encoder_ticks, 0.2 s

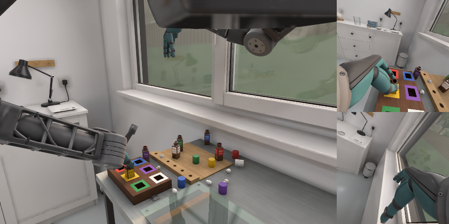R joints 58 8 -43 79 20 -90 39, 672 -44 421, 0 0 -100, 100 1 0, 96, tips 15 -12 123, 21 106 124, 4 106 125, -13 107 122. L joints -5 56 -64 112 -48 -51 162, 337 206 79, 43 -53 -73, -77 -64 0, 7, tips 15 -30 124, 16 -60 125, 7 -45 63, -10 -43 56. Torso joints 491. Camera -325 234 432, 93 -25 -27, -26 -96 -3
2709,2142,1562,2949,2279,1026,2490,96,15,-12,123,21,106,124,4,106,125,-13,107,122,1990,2689,1319,3318,1502,1468,3888,7,15,-30,124,16,-60,125,7,-45,63,-10,-43,56,491

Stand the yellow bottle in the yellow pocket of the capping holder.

2709,2142,1562,2949,2279,1027,2490,96,15,-12,123,21,106,124,4,106,125,-13,107,122,1989,2697,1321,3333,1509,1464,3881,18,15,-20,124,15,-72,125,7,-45,65,-10,-42,58,491
